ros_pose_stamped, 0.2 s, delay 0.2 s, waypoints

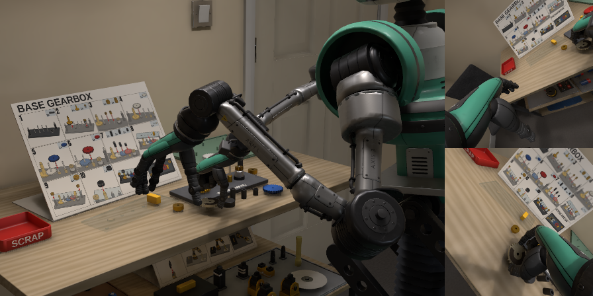R 460 155 30, 0 0 -100, 99 16 0, 29, tips 15 17 124, 15 76 125, 6 45 62, -10 42 56, -22 42 51. L 315 456 174, 0 0 -100, -100 0 0, 96, tips 15 12 123, 21 -106 124, 4 -106 125, -13 -107 122, -28 -104 102. Base. Camera -414 1284 580, 57 -77 -28, -80 -59 0
right_pose: {position: {x: 0.4604, y: 0.1546, z: 0.0301}, orientation: {x: -0.649, y: -0.761, z: 0.000, w: 0.001}}
right_gripper: {position: 0.0290}
right_thumb: {thumb_x: 0.0152, thumb_y: 0.0166, thumb_z: 0.1244}
right_index: {index_x: 0.0146, index_y: 0.0763, index_z: 0.1252}
right_middle: {middle_x: 0.0064, middle_y: 0.0450, middle_z: 0.0622}
right_ring: {ring_x: -0.0104, ring_y: 0.0422, ring_z: 0.0559}
right_little: {little_x: -0.0221, little_y: 0.0420, little_z: 0.0507}
left_pose: {position: {x: 0.3150, y: 0.4560, z: 0.1739}, orientation: {x: 0.707, y: -0.707, z: 0.000, w: 0.000}}
left_gripper: {position: 0.0960}
left_thumb: {thumb_x: 0.0150, thumb_y: 0.0120, thumb_z: 0.1231}
left_index: {index_x: 0.0211, index_y: -0.1057, index_z: 0.1242}
left_middle: {middle_x: 0.0040, middle_y: -0.1062, middle_z: 0.1253}
left_ring: {ring_x: -0.0126, ring_y: -0.1069, ring_z: 0.1215}
left_little: {little_x: -0.0282, little_y: -0.1044, little_z: 0.1022}
base: {forward: 0.0000, left: 0.0000, turn_left: 0.000}

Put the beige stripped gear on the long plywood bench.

right_pose: {position: {x: 0.4606, y: 0.1551, z: 0.0229}, orientation: {x: -0.649, y: -0.761, z: -0.002, w: 0.001}}
right_gripper: {position: 0.0141}
right_thumb: {thumb_x: 0.0162, thumb_y: 0.0345, thumb_z: 0.1209}
right_index: {index_x: 0.0166, index_y: 0.0591, index_z: 0.1217}
right_middle: {middle_x: 0.0065, middle_y: 0.0451, middle_z: 0.0622}
right_ring: {ring_x: -0.0106, ring_y: 0.0425, ring_z: 0.0558}
right_little: {little_x: -0.0217, little_y: 0.0420, little_z: 0.0506}
left_pose: {position: {x: 0.3148, y: 0.4561, z: 0.1742}, orientation: {x: 0.707, y: -0.707, z: 0.000, w: 0.000}}
base: {forward: 0.0002, left: -0.0001, turn_left: 0.000}
